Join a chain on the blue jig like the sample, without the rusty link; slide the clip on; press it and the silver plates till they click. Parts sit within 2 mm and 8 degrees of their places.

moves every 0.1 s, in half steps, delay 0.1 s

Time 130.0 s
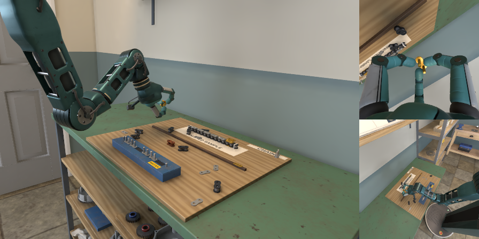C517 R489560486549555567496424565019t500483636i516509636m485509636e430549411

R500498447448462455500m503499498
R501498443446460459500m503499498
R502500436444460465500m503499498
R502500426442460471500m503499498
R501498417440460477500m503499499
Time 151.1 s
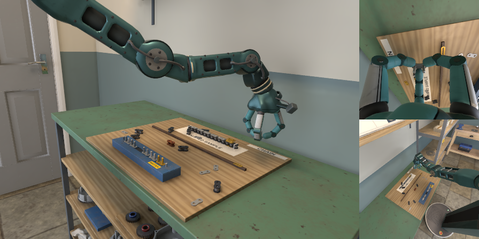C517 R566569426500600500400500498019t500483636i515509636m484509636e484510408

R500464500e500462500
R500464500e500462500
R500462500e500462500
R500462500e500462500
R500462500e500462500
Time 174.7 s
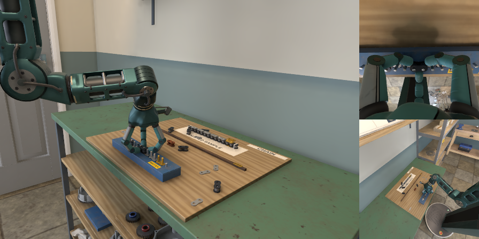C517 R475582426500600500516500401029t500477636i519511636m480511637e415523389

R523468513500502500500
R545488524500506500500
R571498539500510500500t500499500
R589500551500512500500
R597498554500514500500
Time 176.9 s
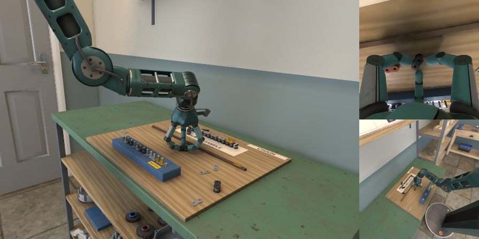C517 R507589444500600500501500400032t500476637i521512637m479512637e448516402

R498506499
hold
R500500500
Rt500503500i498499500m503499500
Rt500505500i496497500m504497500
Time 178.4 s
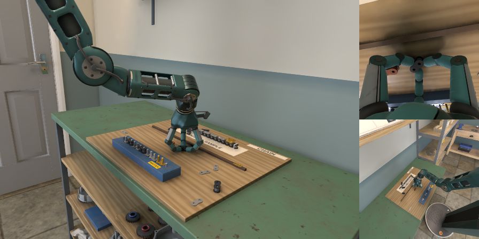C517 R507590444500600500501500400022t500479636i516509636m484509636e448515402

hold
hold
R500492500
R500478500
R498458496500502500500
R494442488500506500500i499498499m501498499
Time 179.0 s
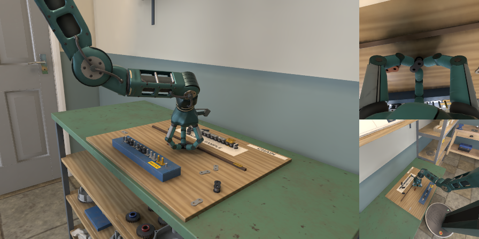C517 R507586444500600500501500400022t500479636i516509636m484509636e448516402

R483446457500520500500i498498498m502497498
R472462425499536502500t500504498i498497498m502497498
R463480404499546502500i498497498m503497498
R461494397500552500500i498497498m503497498
R462502398500556500500i498497498m503497498
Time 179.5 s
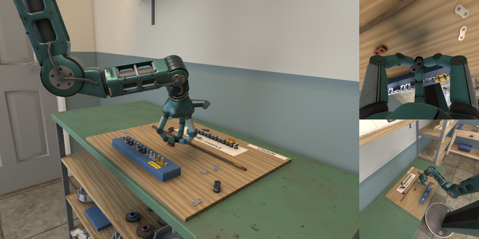C517 R501576427500600500472500404021t500480636i516509636m484509636e434521394

R463502404499554502500i498497498m503497498
R469502418499546502500i498497498m503496498
R477502435497538500500i498497498m502496498
R484504455497528500500i498497498m502496498
R491506475500516500500i498497498m502496497
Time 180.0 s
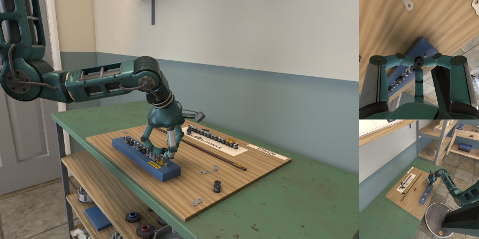C517 R493576404500600501433500426021t500480636i516509636m484509637e415523389

R496504489t500503499i499497499m502497498
R498502496497502500500i499498499m501497499
R500500500i499498499m501497499
Rt500503498i499498499m501497499
Ri499498499m501497498
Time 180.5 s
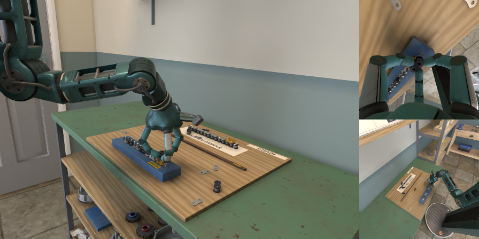C517 R492577402500600500431500428021t500480637i516509636m484509637e414523389

R502502501i499498499m501497498
R502504501i499498499m501497499
R500506500i499498499m501497499
R500508500i499498499m501497499
R500510500i499498499m501497499
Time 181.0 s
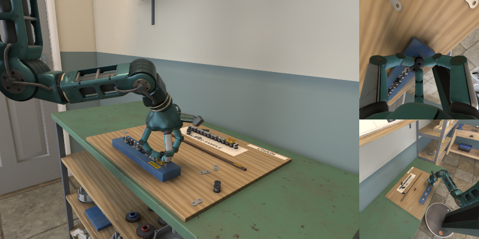C517 R492578402500600500431500428021t500480636i516509636m484509636e414523389

R500508500i499498499m501497499
R500504500i499498499m501497499
Ri499498499m501497499
Ri499498499m501497499
Ri499498499m501497499
Ri499498499m501497499
R500506500i499498499m501497499
R500512500i499498499m501497499
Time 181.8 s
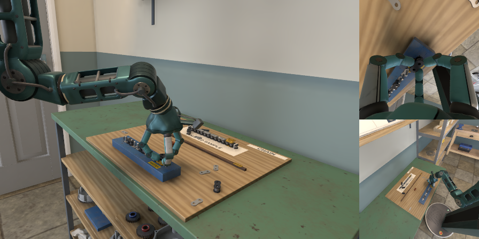C517 R492579402500600500431500428021t500480636i516509636m484509636e414523389

R500516500i499498499m501497499
R500514500i499497499m501497499
R500508500i499497499m501497498
Rt500502499i499498499m501498499
Rt500501500i500499500m500499500
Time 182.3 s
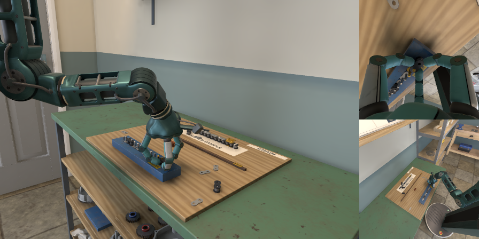C517 R492583402500600500431500428022t500480636i516509636m484509636e414523389

Rt500499500i501500500m499500500
Rt500499500i501501500m499501500
Rt500498500i502501500m498501500
Rt500498500i502501500m498501500
hold
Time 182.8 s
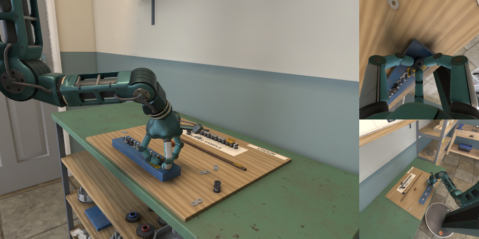C517 R492583402500600500431500428025t500478637i518510636m483510637e414523389

Ri502501500m498501500
hold
hold
hold
R500480500
R504462498t500499500i501501500m498501500
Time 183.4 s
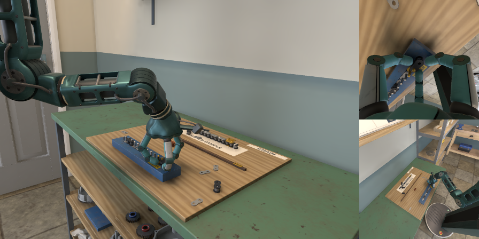C517 R492582402500600500431500428029t500477637i520511637m481511637e414523389

R524470488
R553486477
R582496465
R603500455
R609500453500498500500
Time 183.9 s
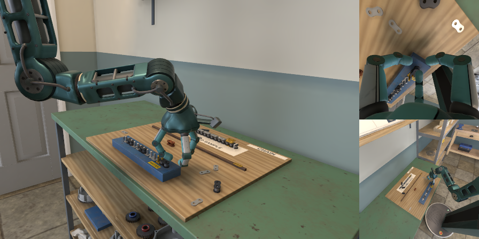C517 R506577397500600500431500428032t500476636i521512637m479512637e425522388

R604500456500496500500
R584510463501496498500
R562522472500496497500
R535528484
R511526496
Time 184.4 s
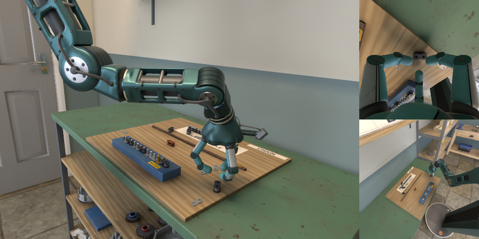C517 R529580387500600500433500426032t500476636i521512637m479512637e451515384

R500516500
hold
R500500500500500500500
hold
hold
R497512500
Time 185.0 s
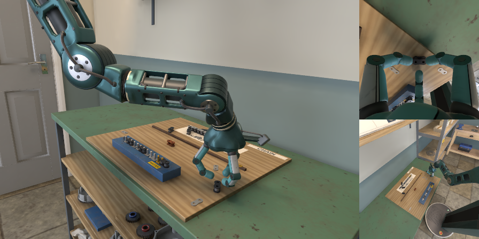C517 R530583387500600500433500426032t500476636i521512637m479512637e454514383

R496524499500502500500
R497526500
R500522500
R500518500
R500512500
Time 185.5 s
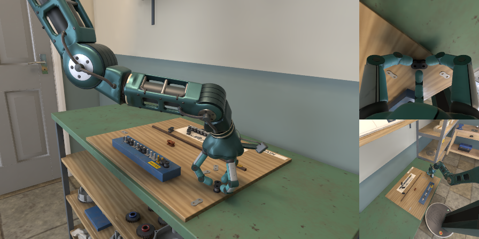C517 R529588387500600500432500426032t500476636i521512637m479512637e454514383

R500506500
hold
hold
Rt500503500i497498500m503498500
Rt500506500i495497500m505497500
hold
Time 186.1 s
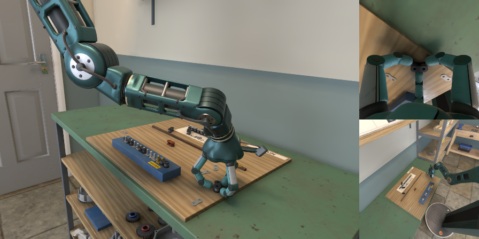C517 R529590386500600500432500426031t500476637i520512637m479512637e455513383

Rt500504500i495497500m505497500
Rt500499500i499499499m502499499
Rt500501498i496498497m504498497
Ri496497496m505497496
Rt500502498
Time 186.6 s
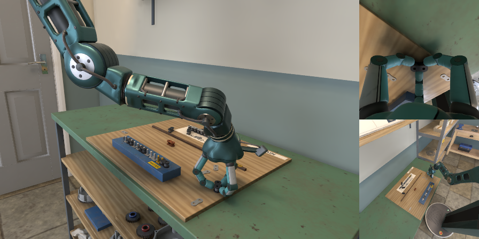C517 R529590386500600500432500426023t500480637i517510637m483510637e455513383

Rm504498497
hold
hold
R500490500
R500478500m504498498
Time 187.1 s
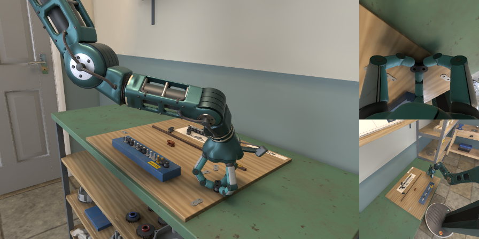C517 R529590386500600500432500426022t500480636i517510636m483510636e455513383

R496458502500498500500
R485440509500492500500
R455446529500474500500
R423464547500456500500
R405482558500446500500
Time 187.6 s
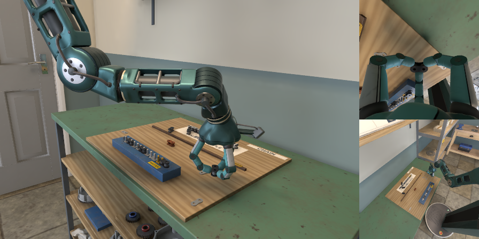C517 R525579389501600500439500421022t500480636i516510636m483510636e448516384

R401496563500440503500
R401502563500436503500
R407502559500436503500
R418502551500444503500
R433502542502454501500
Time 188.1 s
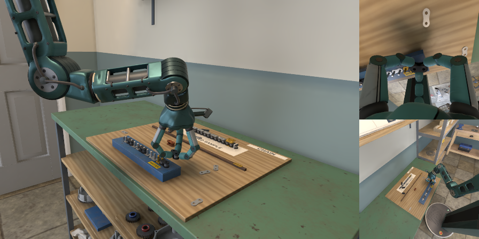C517 R499576405501600499491499400022t500480636i516510636m483510636e431522389

R455504529502468501500
R475504516502482501500
R490504507500492503500
hold
hold
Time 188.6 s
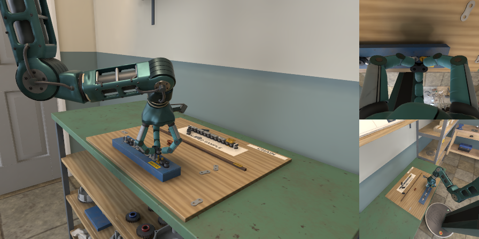C517 R488577412500600500517500401022t500480636i516510636m483510636e425522390

hold
R500502500
R500504500
R500508500
R500512500
